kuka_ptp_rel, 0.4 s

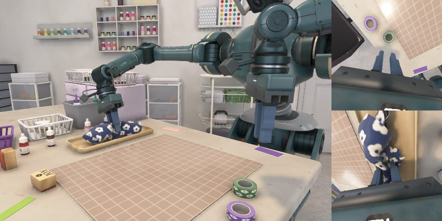R joints 94 61 -111 83 -65 67 -167, 492 -330 37, 0 35 -94, 2 -94 -35, 19. L joints 110 42 -111 103 -77 79 12, 457 182 131, 1 -1 -100, -71 -70 0, 18. Torso joints 270. Base. Camera 889 360 271, -67 -71 -21, -73 68 -1

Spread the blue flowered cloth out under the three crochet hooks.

R: PTP_REL {A1 1.16, A2 0.97, A3 0.68, A4 0.07, A5 0.13, A6 1.63, A7 -0.46}
R: GRIP(44.2)
L: PTP_REL {A1 0.19, A2 0.37, A3 0.03, A4 0.49, A5 -0.06, A6 -0.02, A7 0.13}
